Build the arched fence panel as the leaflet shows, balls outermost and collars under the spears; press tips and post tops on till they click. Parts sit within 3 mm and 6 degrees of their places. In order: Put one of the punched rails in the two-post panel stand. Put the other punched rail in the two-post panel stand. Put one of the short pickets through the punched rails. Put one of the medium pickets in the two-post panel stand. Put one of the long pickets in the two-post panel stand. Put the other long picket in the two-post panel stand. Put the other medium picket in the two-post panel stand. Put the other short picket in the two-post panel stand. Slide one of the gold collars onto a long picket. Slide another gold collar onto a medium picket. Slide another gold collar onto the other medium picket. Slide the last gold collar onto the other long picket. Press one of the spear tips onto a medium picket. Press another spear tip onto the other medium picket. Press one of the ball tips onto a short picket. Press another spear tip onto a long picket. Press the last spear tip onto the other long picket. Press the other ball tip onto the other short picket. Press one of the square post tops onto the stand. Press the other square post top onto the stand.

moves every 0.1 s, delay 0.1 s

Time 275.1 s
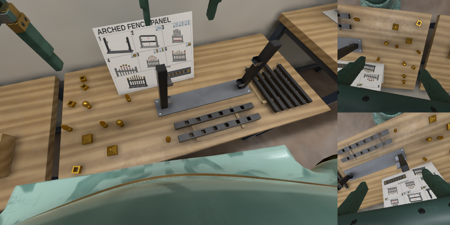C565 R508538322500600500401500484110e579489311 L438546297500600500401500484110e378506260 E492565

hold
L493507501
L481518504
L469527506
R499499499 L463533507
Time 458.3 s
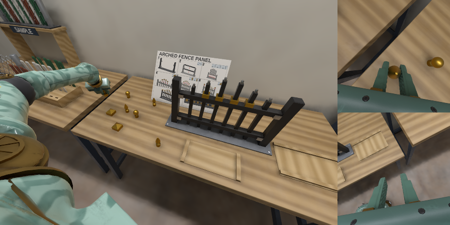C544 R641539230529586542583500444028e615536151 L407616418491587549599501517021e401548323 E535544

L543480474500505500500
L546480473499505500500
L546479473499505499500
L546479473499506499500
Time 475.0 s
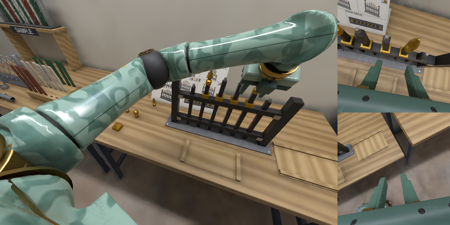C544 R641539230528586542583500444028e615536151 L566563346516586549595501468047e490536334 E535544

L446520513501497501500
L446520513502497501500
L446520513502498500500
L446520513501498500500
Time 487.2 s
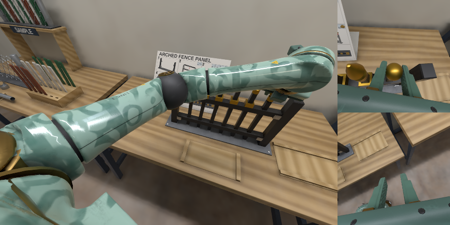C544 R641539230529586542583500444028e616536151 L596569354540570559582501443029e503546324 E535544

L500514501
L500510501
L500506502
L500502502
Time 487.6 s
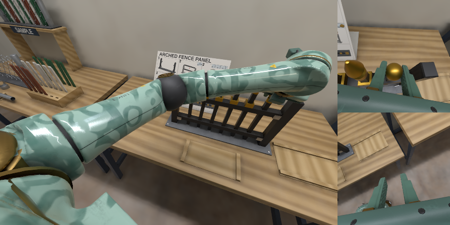C544 R641539230529586542583500444028e616536152 L596570354540569560582501443029e503547325 E535544

hold
hold
hold
hold
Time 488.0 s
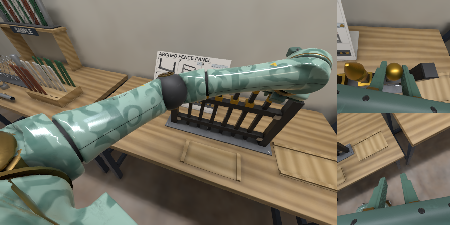C544 R641539230529586542583500444028e615536151 L595570354540570559582501443029e503546324 E535544

L500501500499500501514
hold
hold
L499500500
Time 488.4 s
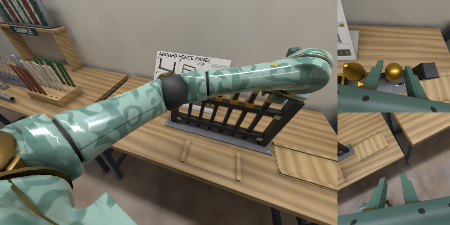C544 R641539230529586542583500444028e615536151 L595571354539571559582502443043e503546324 E535544

hold
hold
hold
L491493488
L481487476
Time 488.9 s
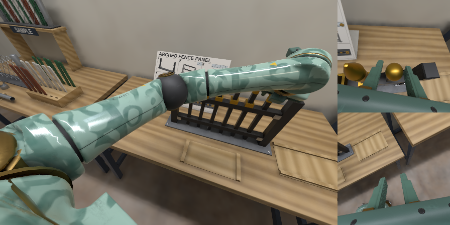C544 R641539230529586542583500444028e615536151 L595571354539571559582502443043e503546324 E535544

L468486473
L459491478499499501500
L452499492498498502500
L448507505498497502500
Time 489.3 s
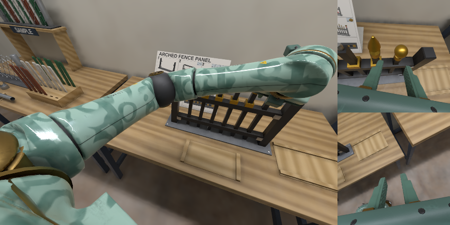C544 R641539230529586542583500444028e615536151 L584566344539571558582501443043e495548330 E535544

L445512512497497502500
L445513514497497502500
L446513514497497502500
L446514514498496502500
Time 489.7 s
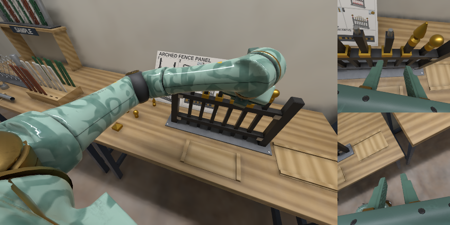C544 R641539230528586542583500444028e615536151 L562570347536573557584500446043e477552338 E535544

L446515515497497502500
L447516516497497502500
L447517517497497502500
L448517517498497502500
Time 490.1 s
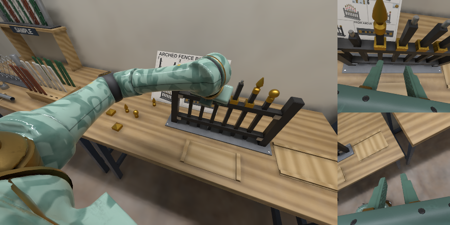C544 R641539230529586542583500444028e615536151 L539576352533576556586500450043e455555342 E535544

L448516518498497502500
L449517519497497502500
L450518520497497502500
L451518521498497501500
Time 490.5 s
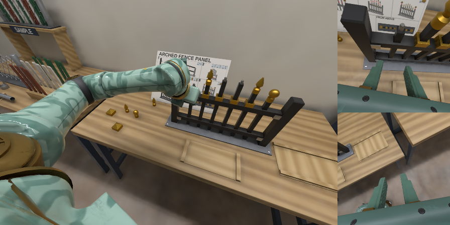C544 R641539230529586542583500444028e615536151 L518583359529579554588500453043e432556339 E535544

L451518521498497501500
L451518522498497501500
L452518523498497502500
L453518524498498502500
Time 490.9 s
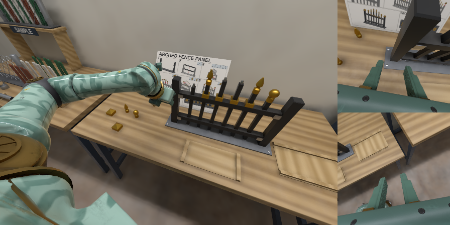C544 R641539230529586542583500444028e615536151 L497591368525581553590500457043e412553330 E535544

L454519525498498501500
L454519525498497501500
L454519525498497501500
L455520526498497501500
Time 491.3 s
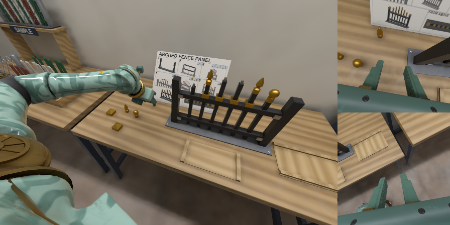C544 R641539230529586542583500444028e615536151 L477599378522583551592501460043e399547322 E535544

L455520527498497501500
L455520527498498501500
L455520527498498501500
L457519526498497501500
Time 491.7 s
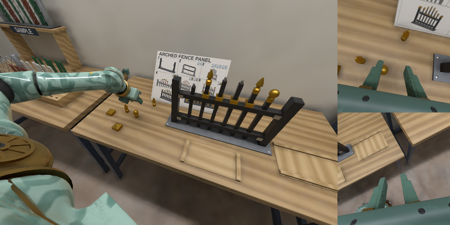C544 R641539230529586542583500444028e615536151 L458608389519585549593501463043e394543318 E535544

L461517524498497501500
L467515520
L481508512500499501500
hold
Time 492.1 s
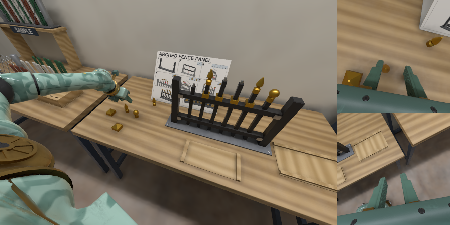C544 R641539230529586542583500444028e615536151 L441616399516587547594500466043e394543317 E535544

hold
L500500499
hold
L500502499
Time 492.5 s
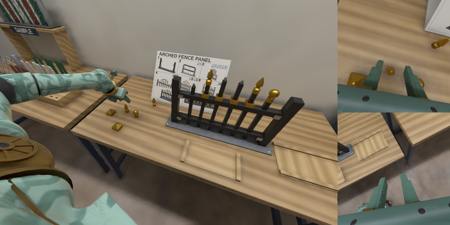C544 R641539230529586542583500444028e615536151 L440616400516587547594501467043e394544318 E535544

L500510499
L500521499
L499526499
L499525499
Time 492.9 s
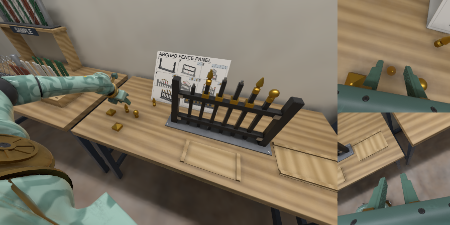C544 R641539230529586542583500444028e615536151 L440621400516587547594501467043e395546318 E535544

L500524499
L500521499
L500513499
L500504500
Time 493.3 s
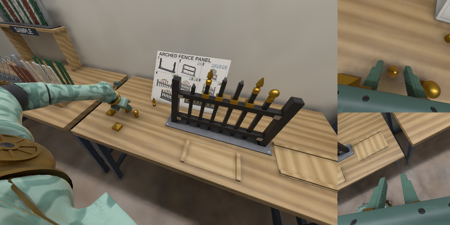C544 R641539230529586542583500444028e615536151 L439631400516587547594501467043e397550319 E535544

L500500500500501500500
L500499500
hold
hold
